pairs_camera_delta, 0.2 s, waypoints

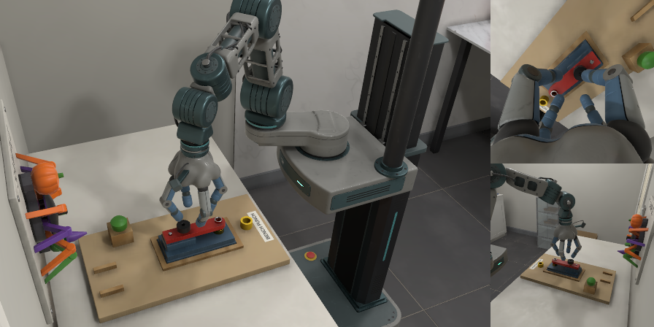R -115 105 1205, -6 83 56, -45 -52 73, 53, tips 0 -36 157, 36 0 157, 0 36 157, -36 0 157. Base. Camera 939, 3 -80 -60

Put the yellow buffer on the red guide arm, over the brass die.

position x=+41 y=-11 z=+23 rotation rx=-5.2 ry=-14.4 rz=-4.4 grip=+1 thumb thumb_x=+0 thumb_y=+0 thumb_z=+0 index index_x=+1 index_y=+0 index_z=+0 middle middle_x=+0 middle_y=+1 middle_z=+0 ring ring_x=-1 ring_y=+0 ring_z=+0
